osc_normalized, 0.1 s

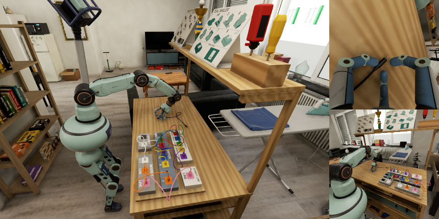R 482 169 836, -60 1 -80, -39 87 30, 29, tips 0 -23 133, 20 11 133, -20 11 133. Base. Camera 358 -978 1580, 13 86 -50, 99 -15 0

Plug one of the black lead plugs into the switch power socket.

[0.000, 0.000, -0.013, 0.000, 0.000, 0.000, 0.58, 0.000, 0.000, 0.000, 0.000, 0.000, 0.000, 0.000, 0.000, 0.000, 0.000, 0.000, 0.000]
